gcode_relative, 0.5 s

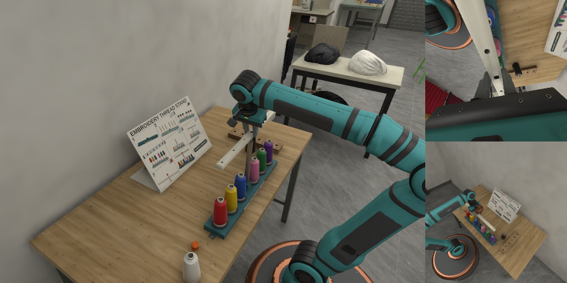R 392 -123 317, -3 -34 -94, 100 -10 0, 24. Base. Camera 127 733 883, 37 -74 -57, -89 -45 1

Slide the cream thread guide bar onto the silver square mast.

G91 G1 X0.2 Y0.9 Z-22.4 A0.0 B0.0 C0.0 S0.4
